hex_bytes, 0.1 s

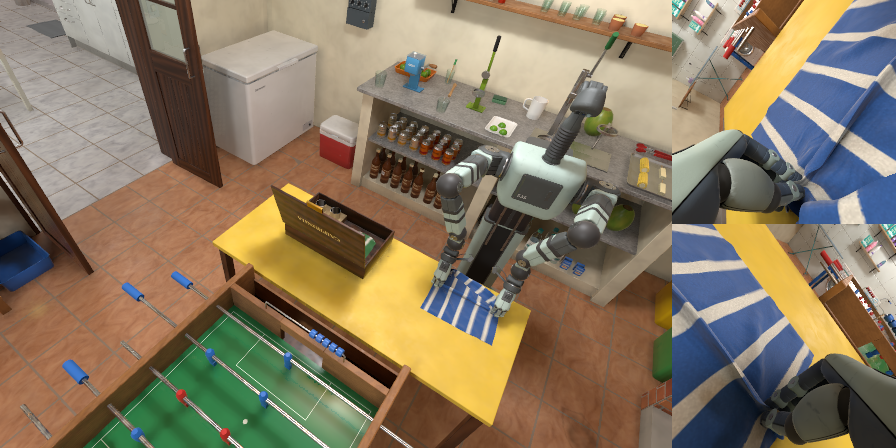R 546 1268 924, 0 100 1, -51 1 -86, 0, tips 13 30 105, 18 41 105, 3 42 106, -11 39 103. L 750 1267 802, 1 100 0, 53 -1 85, 0, tips 12 -34 105, 18 -44 106, 2 -44 105, -11 -38 102. Base. Camera 1281, 6 71 70, 100 -8 0

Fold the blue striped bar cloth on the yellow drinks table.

803804750800800800FFF8008008008008008008037ED7FF800800800809807750800800800FFF800800800800800800800800800800800800800800800
